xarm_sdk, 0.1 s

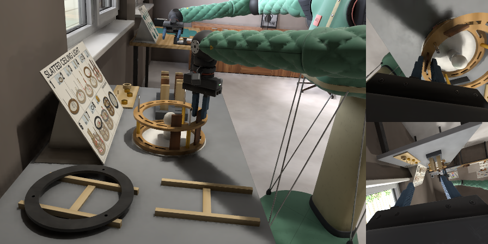R 702 -524 973, 15 89 -42, -99 17 1, 66. L 642 308 884, 0 0 -100, 82 -58 0, 20. Camera 791 1214 1259, -10 -91 -41, -99 8 8
right.set_servo_cartesian([701.9, -524.0, 972.7, 179.0, 64.9, -100.7])
right.set_gripper_position(513)
left.set_servo_cartesian([642.4, 308.3, 884.2, -179.7, -0.1, 54.6])
left.set_gripper_position(154)

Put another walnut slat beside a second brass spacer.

right.set_servo_cartesian([702.0, -523.9, 972.7, 179.0, 64.9, -100.7])
left.set_servo_cartesian([642.2, 308.2, 890.1, -179.8, -0.1, 54.6])
